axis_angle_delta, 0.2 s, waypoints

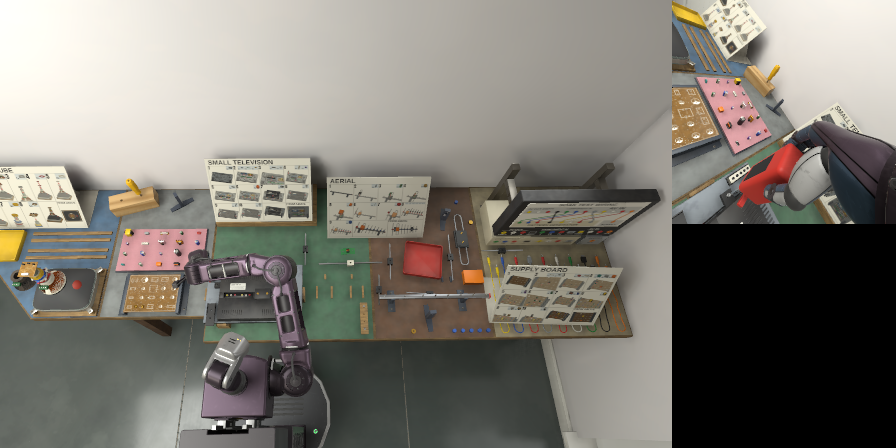R 455 189 1063, -1 -1 -100, 93 37 -1, 36, tips 13 16 104, 18 64 105, 4 64 105, -10 64 102, -23 59 92. Base. Camera -67 -256 2472, 43 -2 -90, -3 -100 1

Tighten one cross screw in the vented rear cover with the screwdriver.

position: 0.0 0.0 -0.6; gripper: 2.1; thumb: 0.1 3.4 -1.3; index: -0.1 -2.0 -0.5; middle: 0.0 -1.2 -0.3; ring: 0.0 -0.6 -0.1; little: 0.0 0.0 0.0
base: 0.0 0.0 0.0
